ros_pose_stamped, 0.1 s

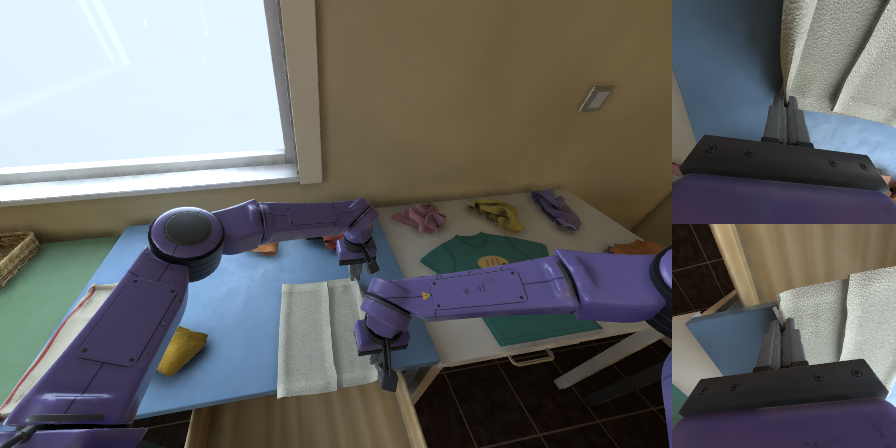R 363 -39 882, 0 0 -100, -29 96 0, 7. L 571 26 882, 0 0 -100, -29 96 0, 4. Base. Head 9 41. Camera 134 12 1453, 74 11 -66, 15 -99 0
right_pose: {position: {x: 0.3627, y: -0.0389, z: 0.8818}, orientation: {x: -0.148, y: 0.989, z: 0.002, w: 0.002}}
right_gripper: {position: 0.0065}
left_pose: {position: {x: 0.5709, y: 0.0263, z: 0.8822}, orientation: {x: 0.149, y: -0.989, z: 0.000, w: 0.002}}
left_gripper: {position: 0.0045}
base: {forward: 0.0000, left: 0.0000, turn_left: 0.000}
head: {pan: 0.151, tilt: 0.721}

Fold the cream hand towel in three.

right_pose: {position: {x: 0.3574, y: -0.0227, z: 0.8982}, orientation: {x: -0.148, y: 0.989, z: -0.007, w: 0.002}}
right_gripper: {position: 0.0069}
left_pose: {position: {x: 0.5660, y: 0.0426, z: 0.8979}, orientation: {x: 0.149, y: -0.989, z: 0.018, w: -0.003}}
left_gripper: {position: 0.0000}
